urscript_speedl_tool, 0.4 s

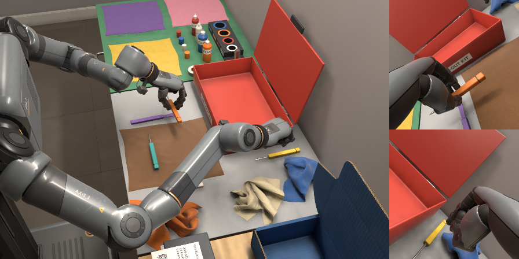R 249 889 811, 33 92 22, 76 -40 51, 0, tips 24 44 81, 24 48 124, 6 44 75, -13 40 67. L -64 898 975, 3 100 1, -95 3 -32, 9, tips 17 -34 123, 25 -60 124, 6 -60 124, -13 -42 57. Base. Camera 971, 0 72 69, 100 -1 0

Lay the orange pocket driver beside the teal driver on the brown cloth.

speedl(in_tool([-0.006, -0.007, 0.042, -0.18, 0.00, 0.00]), a=5) # right
rq_move(255) # right
set_thumb([0.000, 0.000, 0.000]) # right
set_index([0.000, 0.000, 0.000]) # right
set_middle([0.000, 0.000, 0.000]) # right
set_ring([0.000, 0.000, 0.000]) # right
speedl(in_tool([0.168, 0.104, 0.004, 0.02, 0.00, 0.13]), a=5) # left
rq_move(255) # left
set_thumb([0.000, 0.000, 0.000]) # left
set_index([0.000, 0.000, 0.000]) # left
set_middle([0.000, 0.000, 0.000]) # left
set_ring([0.000, 0.000, 0.000]) # left
set_base([0.000, 0.000, 0.000])
